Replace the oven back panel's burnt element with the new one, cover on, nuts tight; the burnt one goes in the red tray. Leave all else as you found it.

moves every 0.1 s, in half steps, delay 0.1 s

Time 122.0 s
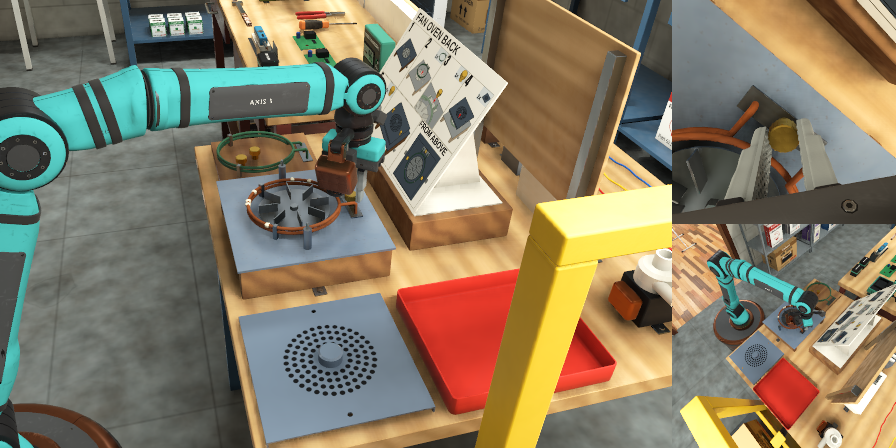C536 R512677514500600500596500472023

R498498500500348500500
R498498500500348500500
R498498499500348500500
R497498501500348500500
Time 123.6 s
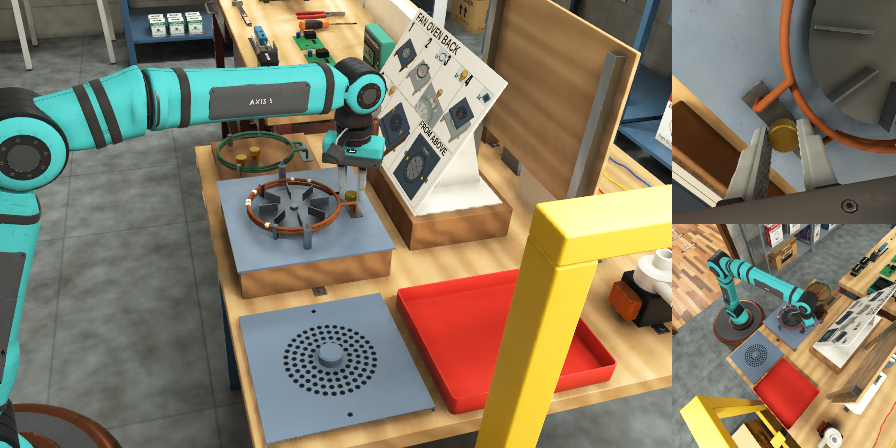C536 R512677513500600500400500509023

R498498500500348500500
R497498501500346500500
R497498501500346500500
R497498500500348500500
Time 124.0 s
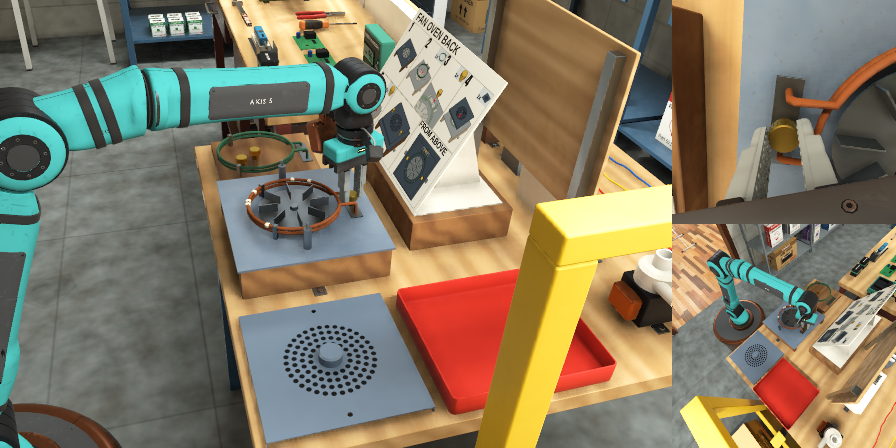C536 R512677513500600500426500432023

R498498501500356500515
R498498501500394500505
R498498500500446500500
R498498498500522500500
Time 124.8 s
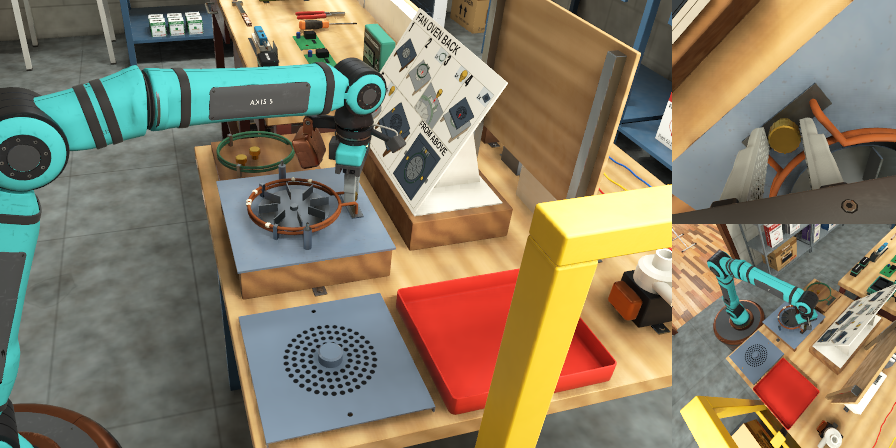C536 R512677514500600500469500405028

R497498499500652500500
R497498500500652500500
R497496500500652500500
R498496499500652500500
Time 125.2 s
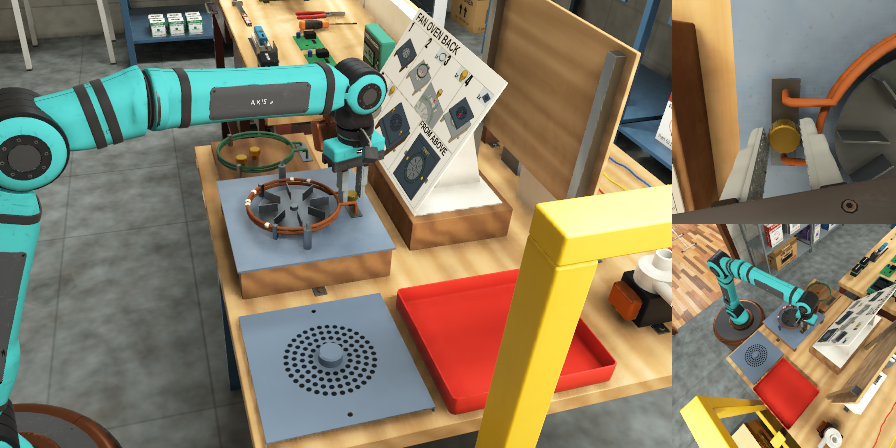C536 R512677514500600500409500458028

R498496500500652498500
R498498500500654498500
R498498500500652498500
R497498499500652500500
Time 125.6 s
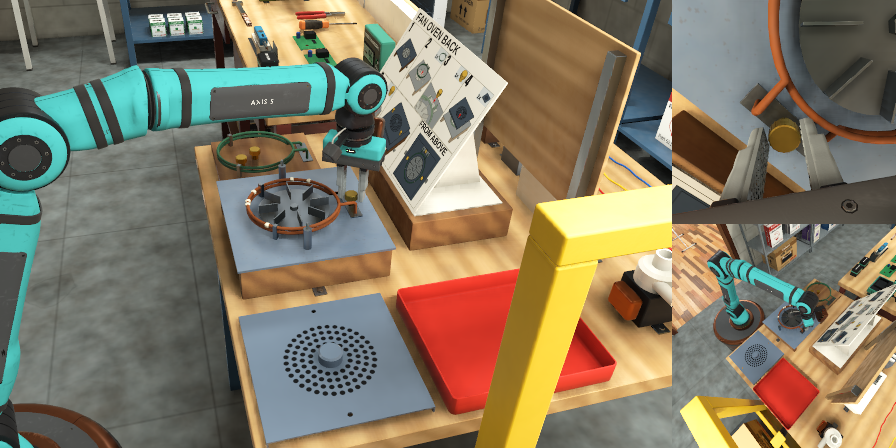C536 R512677514500600500408500539028

R497496500500652500500
R497496500500652500500
R497496501500652500500
R497498501500652500500
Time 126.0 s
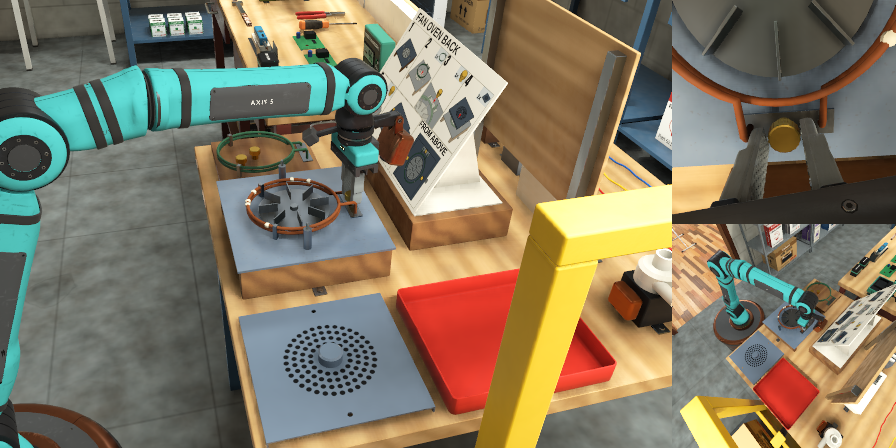C536 R512677513500600500468500595028

R498498500498652500500
R496498500498652500500
R498496499498652501500
R497496499500652500500
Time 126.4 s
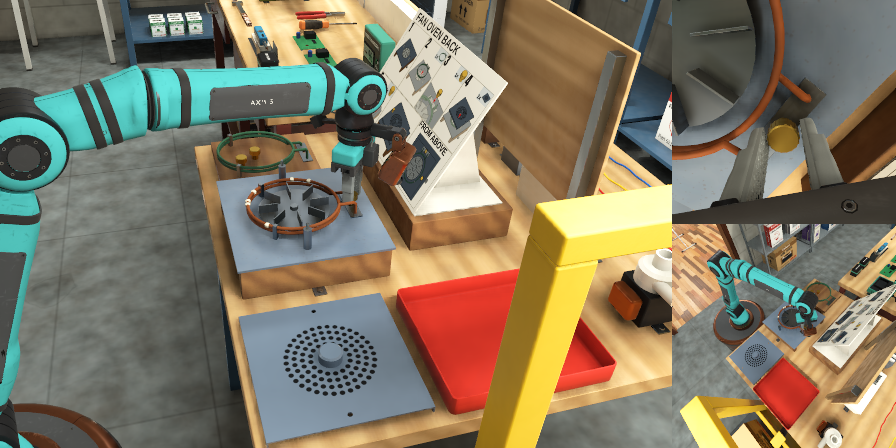C536 R512677514500600500539500592028

R497496500500654500500
R497498500500652500500
R497498501500646500500
R498498500500606500500
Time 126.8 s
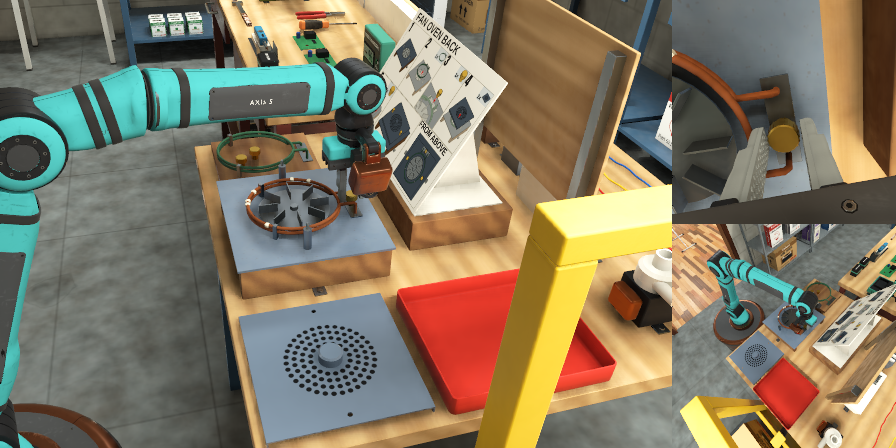C536 R512677514500600501597500522028

hold
hold
R498496500498506500500
hold
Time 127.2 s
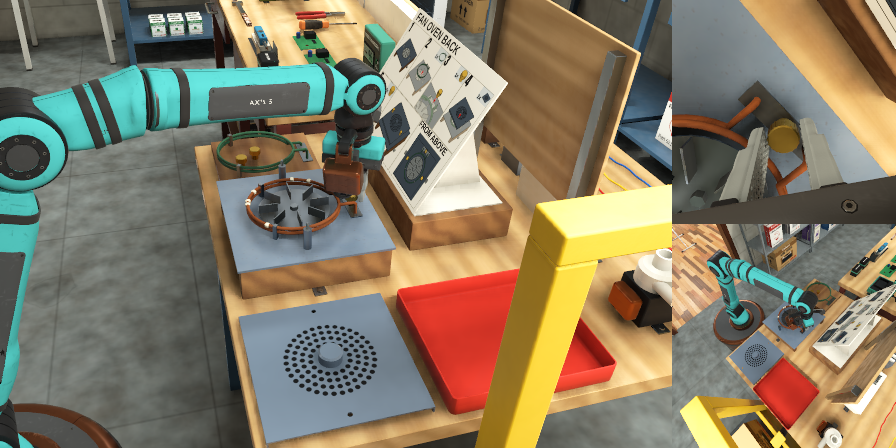C536 R512677513500600501597500477028

hold
R496498501500500500500
hold
R496498499500500500472
hold
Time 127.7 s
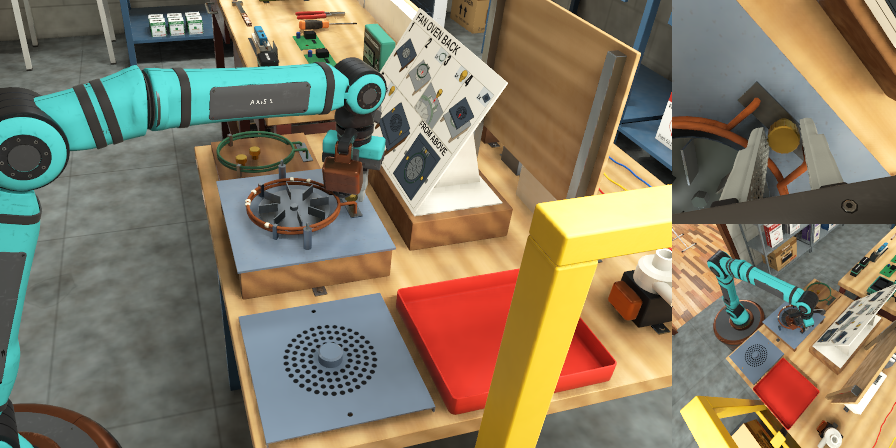C536 R512677514500600500597500476028

hold
hold
R498496499500474500500
R498496499500430500500
R498496498500388500500
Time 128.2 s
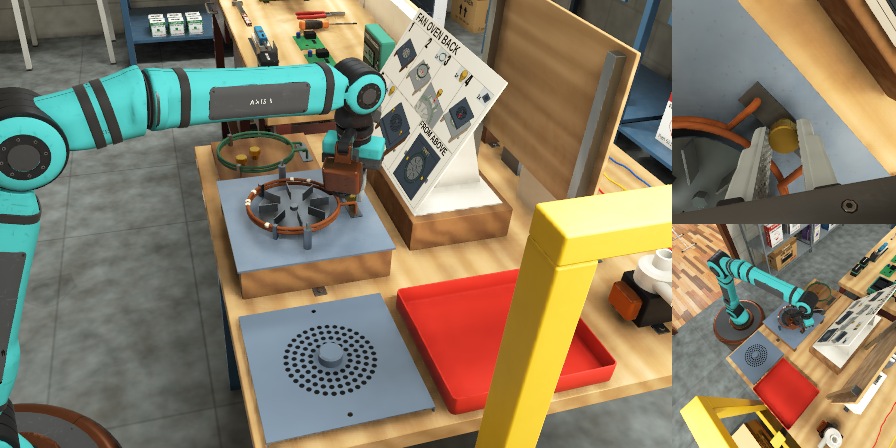C536 R512677514500600500598500478023

R498496500500362500500
R498496500500352500500
R498496500500348500500
R498496499500348500500
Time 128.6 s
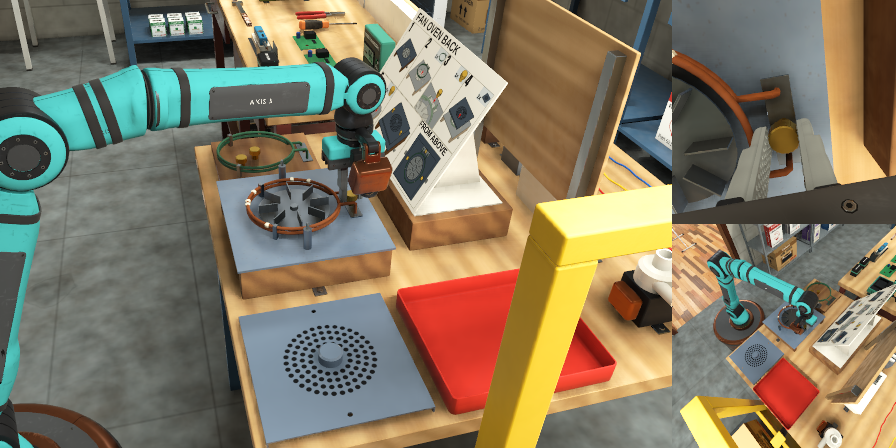C536 R512677514500600500591500542023

R498498499500348500500
R499498498500348500500
R498498501500348500500
R498498501500348500500
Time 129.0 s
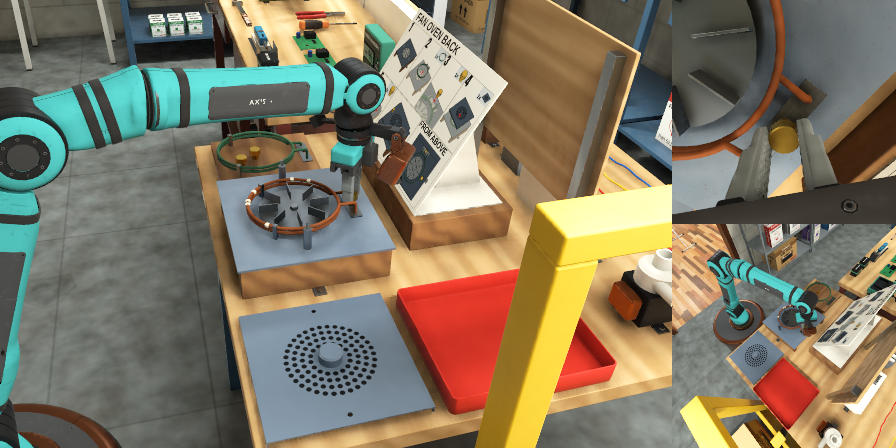C536 R512677514500600500529500596023

R498498500500348500500
R498498500500348500500
R500498500500348500500
R499498502500348500500
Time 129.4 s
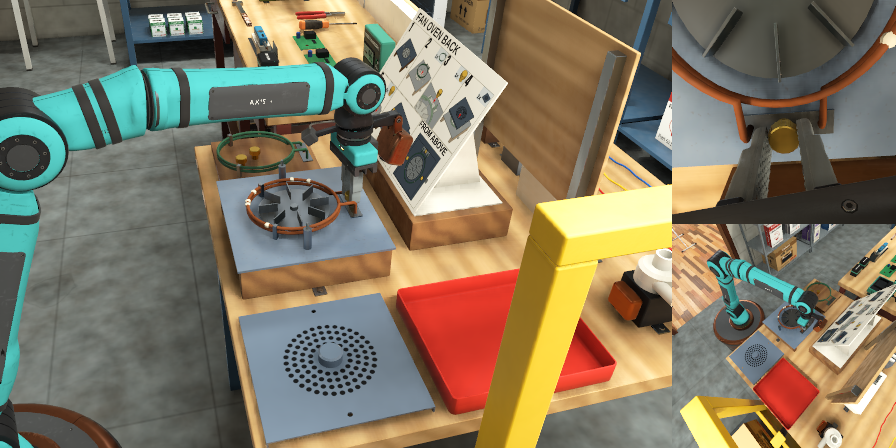C536 R512677513500600500449500586023

R499498501500346500500
R498498501500346500500
R498498501500346500500
R498498500500348500500
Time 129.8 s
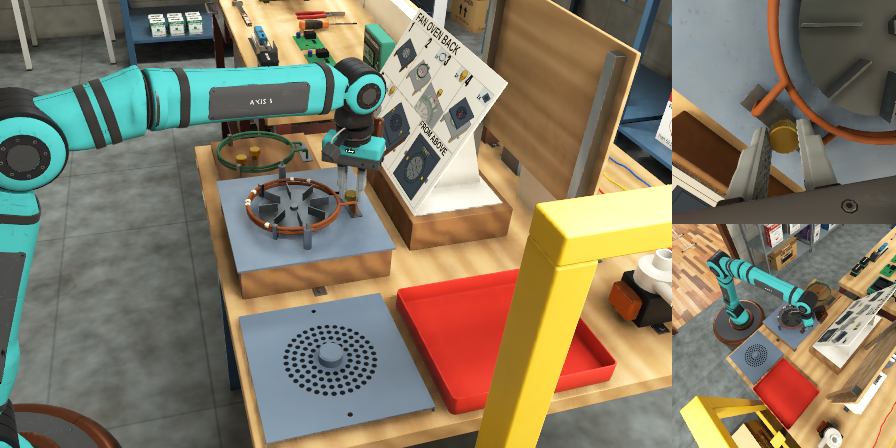C536 R512677513500600500402500519023

R498498502500348500500
R498498502500348500500
R497498501500348500500
R497498500500348500500
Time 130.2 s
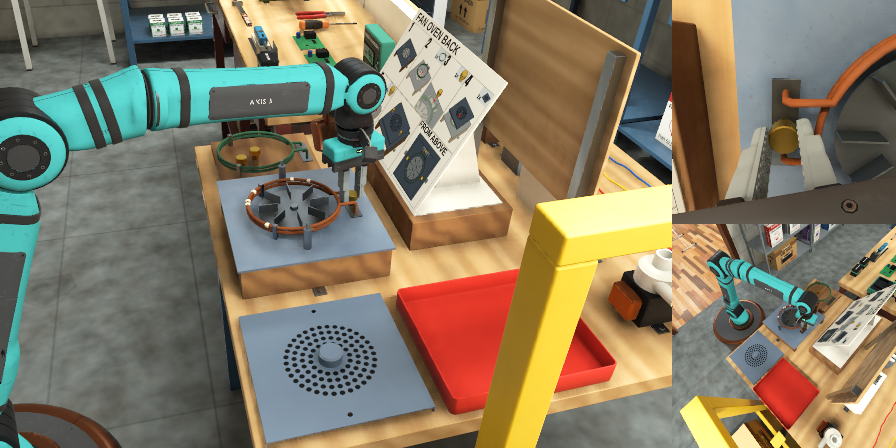C536 R512677513500600500420500440023

R497498500500348500500
R498498501500372500515
R496498501500416500505
hold
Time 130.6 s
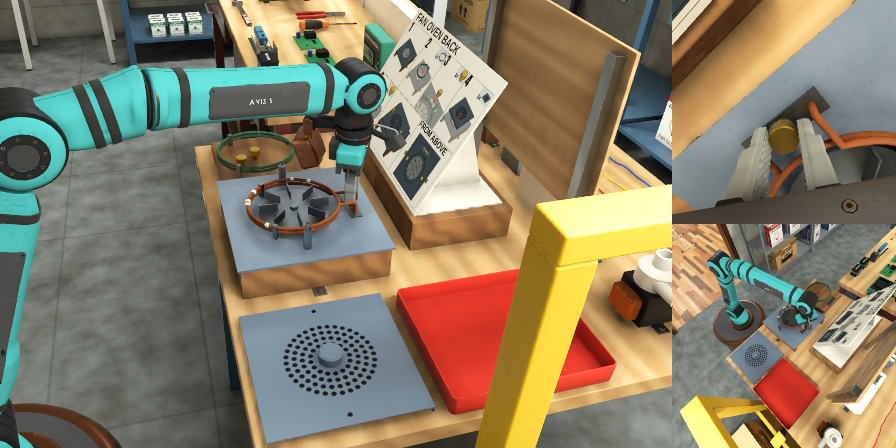C536 R512677514500600500489500401034

hold
R498496500500522500500
R498498500500570500500
R498498500500614500500
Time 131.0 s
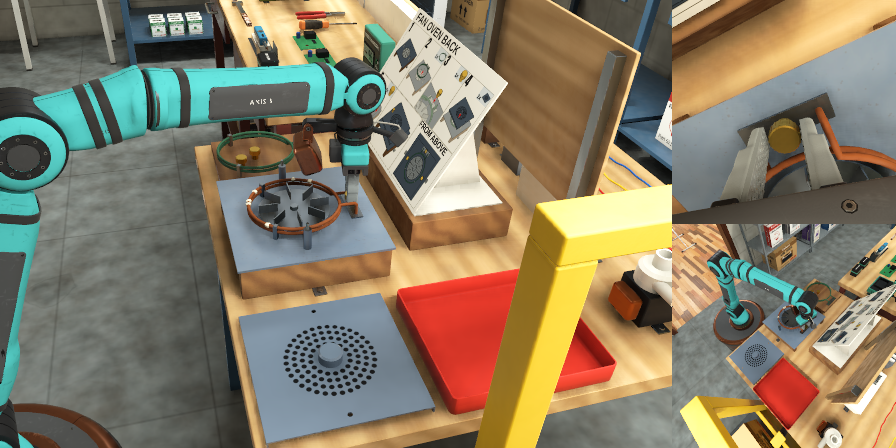C536 R512677514500600500505500400028

R498498500500640500500
R498496498500648500500
R497496499500652500500
R497496500500652500500
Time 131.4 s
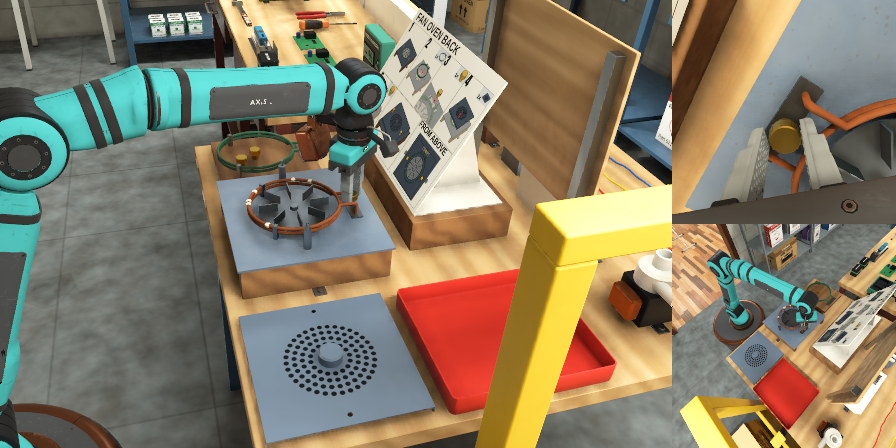C536 R512677514500600500442500419028

R497496500500652500500
R497498501500652500500
R498498499500652500500
R498498500500652498500
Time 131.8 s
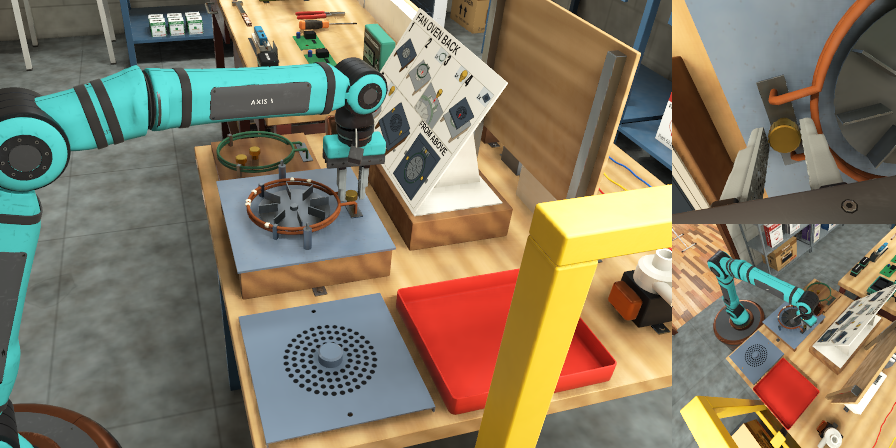C536 R512677514500600500401499488028

R498496500500652498500
R496496499499652498500
R496496500500652500500
R497498500500652500500
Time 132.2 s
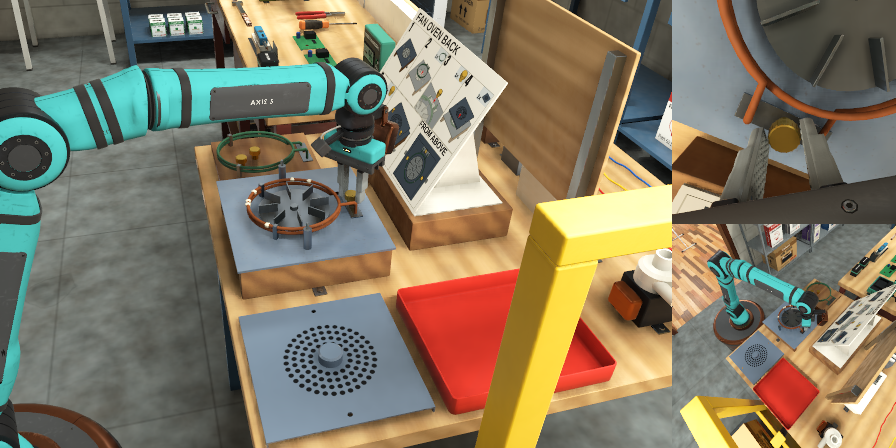C536 R512677514500600500418500557028

R497498500500652500500
R498498499500652500500
R498496500498654500500
R498496500498654500500
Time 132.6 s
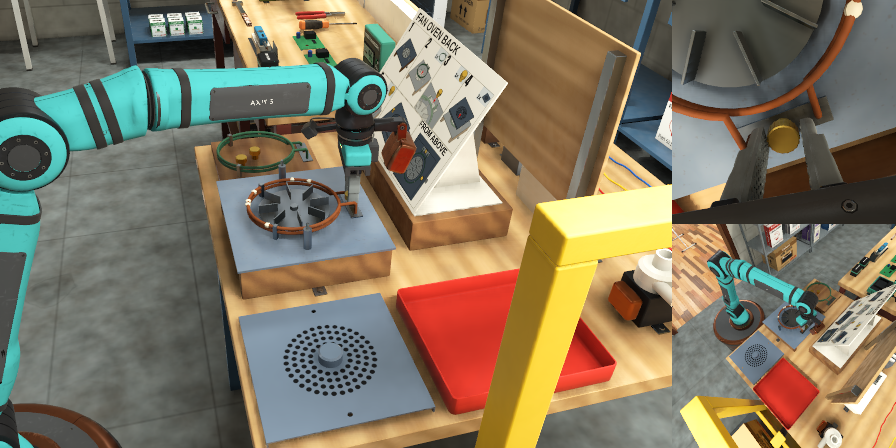C536 R512677514500600500498500600028

R498496500498652500500
R496498502500652500500
R497498500500652500500
R497498500500652500500
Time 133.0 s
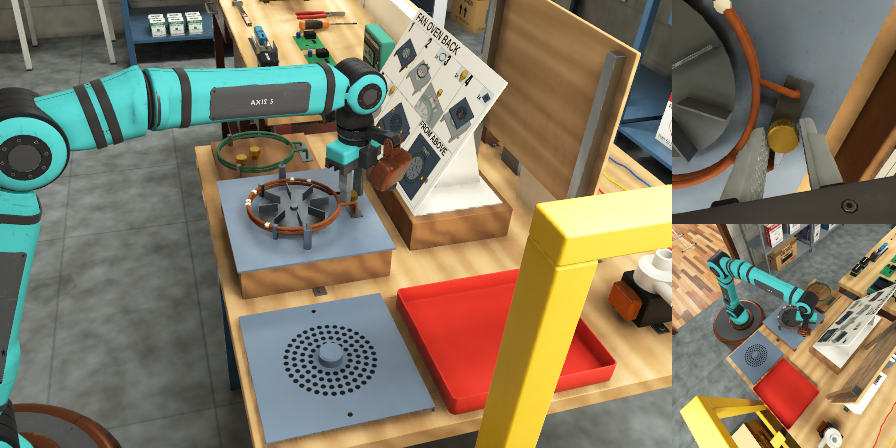C536 R512677514500600500573500568028

R498496499500652500500
R498496499500628500500
R496496500500584500500
hold
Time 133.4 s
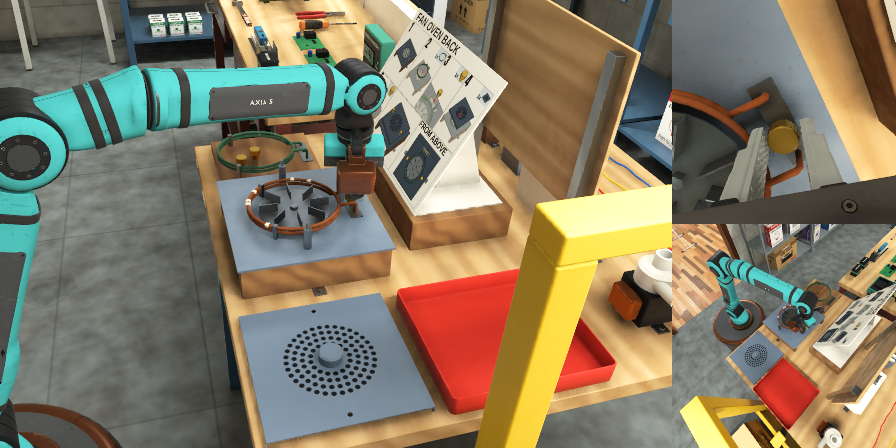C536 R512677514500600500600500493028

hold
R498498500500502500472
hold
hold
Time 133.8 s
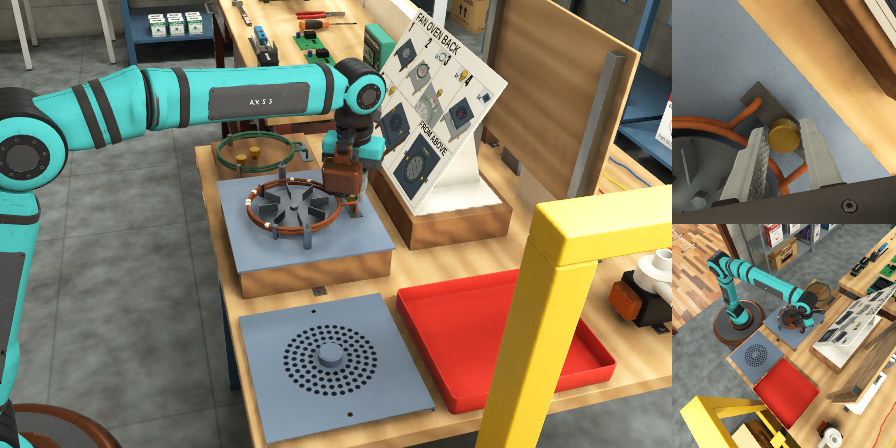C536 R512677514500600500597500476024

hold
R498498500500474500500
R498498500500430500500
R498498500500388500500
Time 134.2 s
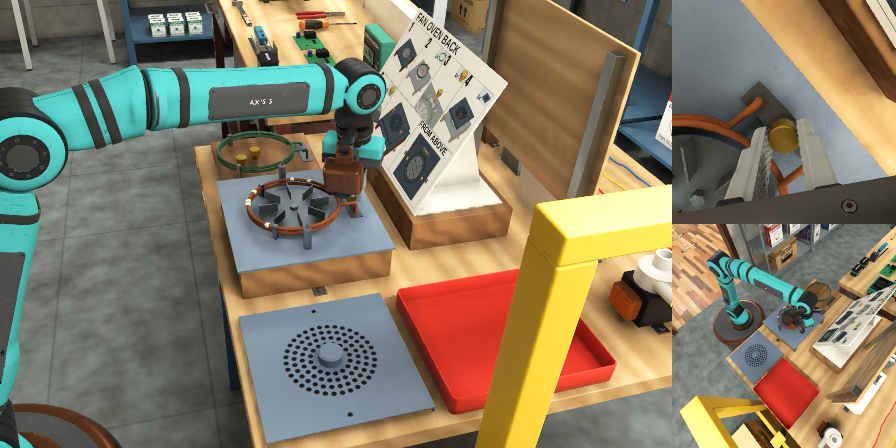C536 R512677514500600500598500481023

R498498500500362500500
R498498500500352500500
R498498500500348500500
R498498499500348500500
